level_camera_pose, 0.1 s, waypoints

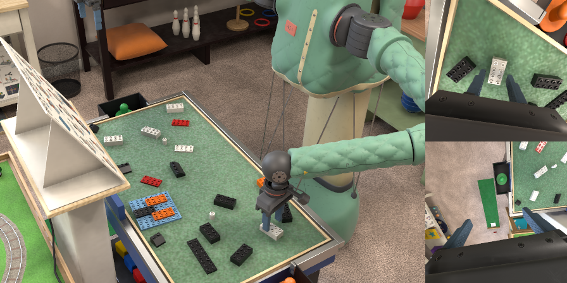R -420 827 1761, 0 100 0, 60 0 -80, 110. L 180 1143 1100, 0 100 0, -70 0 -72, 45. Base. Camera 1198, 0 61 79, 100 -1 0
R395707690500600500560500420110 L545786525500600500430500428045 B500500500

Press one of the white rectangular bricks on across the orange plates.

L545792525
